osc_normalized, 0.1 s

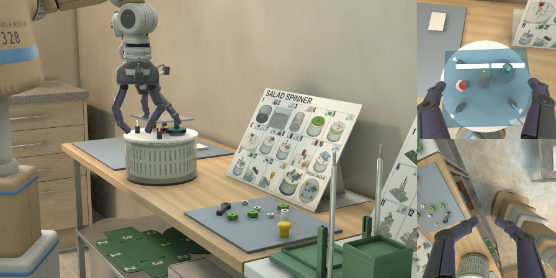R 441 -221 251, -3 0 -100, -98 -18 3, 30, tips 0 -23 146, 0 23 147. L 421 272 185, 31 28 -91, 67 -74 0, 126, tips 0 83 140, 0 -82 141. Base. Camera 695 -1527 500, -7 98 -21, 100 7 -1

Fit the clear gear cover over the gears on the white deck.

[0.000, 0.000, 0.000, 0.000, 0.000, 0.000, 0.53, 0.000, 0.000, 0.000, 0.000, 0.000, 0.000, 0.000, 0.000, 0.006, 0.000, 0.000, 0.000, -1.00, 0.000, 0.000, 0.000, 0.000, 0.000, 0.000, 0.000, 0.000, 0.000]
